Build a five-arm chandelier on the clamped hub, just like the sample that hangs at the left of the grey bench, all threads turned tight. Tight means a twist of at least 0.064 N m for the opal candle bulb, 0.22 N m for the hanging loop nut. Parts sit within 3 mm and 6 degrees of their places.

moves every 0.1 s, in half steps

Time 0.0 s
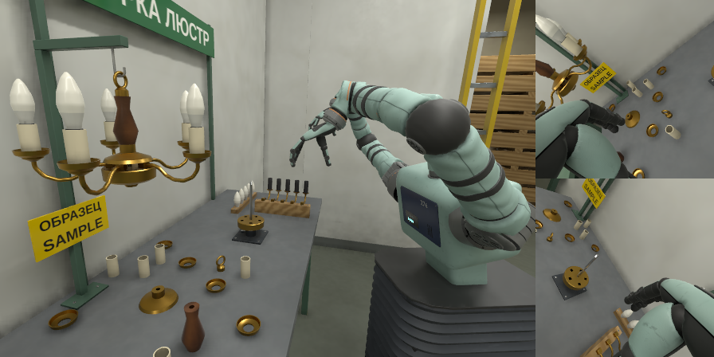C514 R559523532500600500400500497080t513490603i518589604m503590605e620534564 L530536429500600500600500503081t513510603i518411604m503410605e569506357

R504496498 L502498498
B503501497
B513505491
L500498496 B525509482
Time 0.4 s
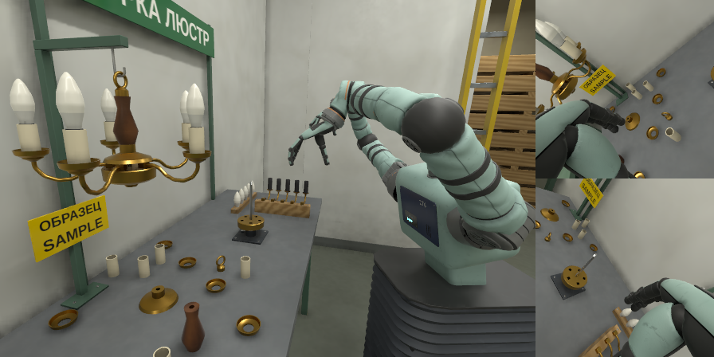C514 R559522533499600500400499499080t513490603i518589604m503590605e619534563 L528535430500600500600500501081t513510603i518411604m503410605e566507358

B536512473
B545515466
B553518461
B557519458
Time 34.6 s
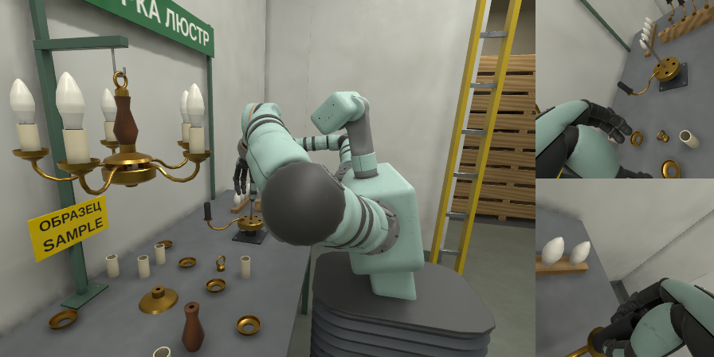C514 R519586602500600500479500598017t513522604i520551606m505552605e595534553 L487551406500600500550500413046t513490605i520431605m505431605e508526315

R484488478500492500500
R468482459500484500500
R454478443500478500500
R440478430500472502500
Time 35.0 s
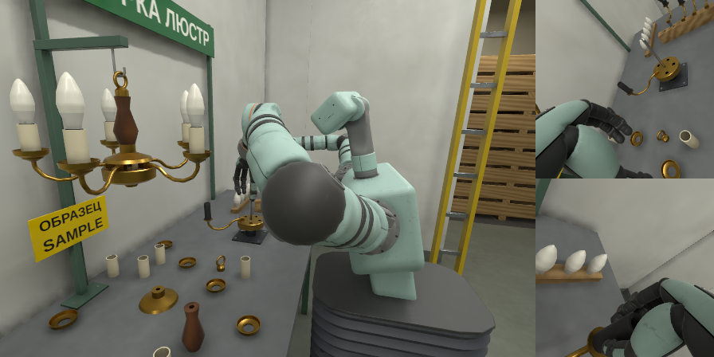C514 R512583594500600500468499595017t513522604i520551606m505552605e593535554 L487551406500600500550500413046t513490605i520431605m505431605e508526315

R436480422498468502500t501517495
R433482421498468502500
R431484421500468502500
R431488421500468502500
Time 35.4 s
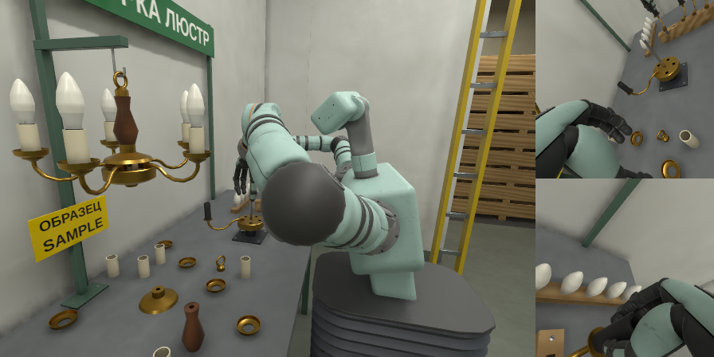C514 R497580577499600500447499584017t512523604i520551606m505552605e586538556 L487551406500600500550500413046t513490605i520431605m505431605e508526315

R433490421498468502500
R433492419498468502500e440516504
R431494419498468502500
R431496421500468502500
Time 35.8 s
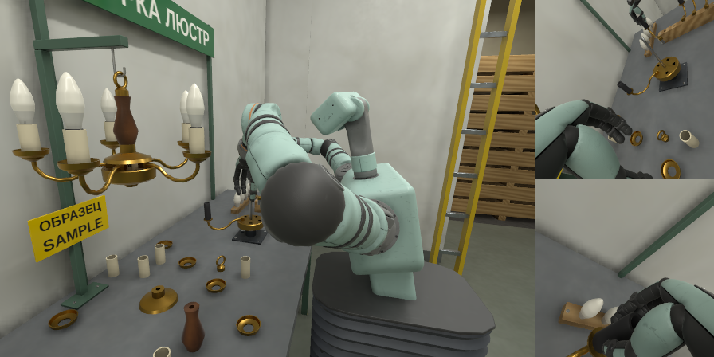C514 R481580560498600499428499569017t512523604i520551606m505553605e573542557 L487552406500600500550500413046t513490605i520431605m505431605e508526315

R433498421500468502500
R435502420498468502500
R438504424498470502500
R445506435498474502500
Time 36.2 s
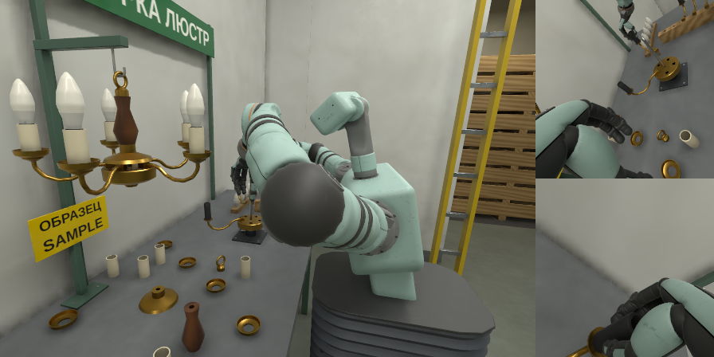C514 R466581543498600499413499550017t512523604i520551606m505553605e558547556 L487551406500600500550500413046t513490605i520431605m505431605e508526315

R456508448498478502500
R472506465500484502500
R484502478500492500500
R495498490498496500500
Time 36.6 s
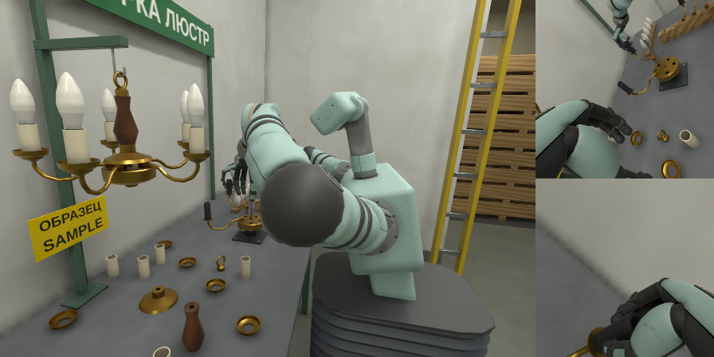C514 R459583534498600498408499539017t512523604i520551606m505553605e551550554 L487552406500600500550500413046t513490605i520431605m505431605e508526315

hold
R502496500500500502500
hold
hold
